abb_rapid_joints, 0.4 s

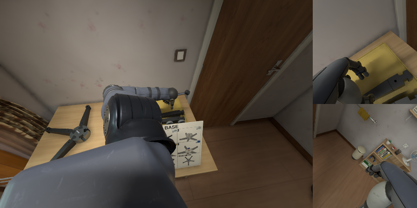R joints -3 124 18 122 101 -55 45, 464 -312 548, 0 0 -100, 100 0 0, 96, tips 15 -12 123, 21 106 124, 4 106 125, -13 107 122, -28 104 102. L joints -26 58 9 99 25 -70 95, 360 588 129, 8 -11 -99, -17 -98 10, 42, tips 15 -18 124, 24 -75 125, 7 -75 125, -10 -40 66, -22 -39 60. Torso joints 877. Base. Head 72 48. Camera 77 75 786, 21 63 -74, 95 -32 0
T_ROB_R: MoveAbsJ [-2.7,123.8,18.4,121.5,100.8,-55.3,45.2], vmax, fine, tool0;
T_ROB_R: g_MoveTo 96.0;
T_ROB_R: Set_thumb [14.9,-12.0,123.1];
T_ROB_R: Set_index [21.1,105.6,124.2];
T_ROB_R: Set_middle [3.9,106.3,125.3];
T_ROB_R: Set_ring [-12.5,106.7,121.6];
T_ROB_R: Set_little [-28.2,104.4,102.2];
T_ROB_L: MoveAbsJ [-26.4,58.4,9.3,99.0,25.5,-70.3,95.0], vmax, fine, tool0;
T_ROB_L: g_MoveTo 41.8;
T_ROB_L: Set_thumb [15.1,-18.3,124.0];
T_ROB_L: Set_index [23.8,-74.9,125.1];
T_ROB_L: Set_middle [6.8,-75.2,124.9];
T_ROB_L: Set_ring [-10.2,-40.1,66.1];
T_ROB_L: Set_little [-21.7,-38.9,59.6];
Set_torso [876.7];
Set_base [0.0,0.0,0.0];
Set_head [71.6,48.0];

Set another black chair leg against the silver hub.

T_ROB_R: MoveAbsJ [-2.8,123.8,18.4,121.4,100.8,-55.3,45.1], vmax, fine, tool0;
T_ROB_L: MoveAbsJ [-19.1,54.4,1.7,92.7,21.6,-66.9,94.4], vmax, fine, tool0;
T_ROB_L: g_MoveTo 42.0;
T_ROB_L: Set_thumb [15.2,-18.1,124.1];
T_ROB_L: Set_index [23.7,-74.8,125.1];
T_ROB_L: Set_middle [6.3,-74.5,124.8];
T_ROB_L: Set_ring [-10.2,-40.5,66.0];
T_ROB_L: Set_little [-21.1,-38.8,58.8];
